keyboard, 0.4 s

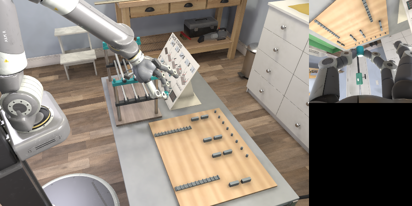R 34 594 774, 57 82 -4, 24 -12 96, 15, tips 0 -21 175, 30 94 176, 0 17 178, -30 94 176. Base. Camera 900, -1 64 76, 100 1 0

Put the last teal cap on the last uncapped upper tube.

> a82 r16 w48 q1 x15
